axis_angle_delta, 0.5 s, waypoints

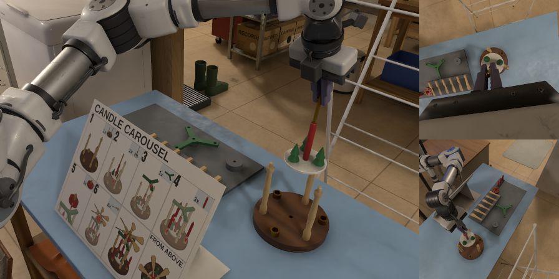R 832 -168 355, 37 1 -93, 1 -100 0, 7. Base. Camera 199 -473 685, 60 57 -56, 71 -70 5

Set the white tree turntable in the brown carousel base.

position: -0.1 0.1 -3.8; rotation: -0.22 0.20 -0.95 0.1; gripper: 0.0
base: 0.0 0.0 0.0
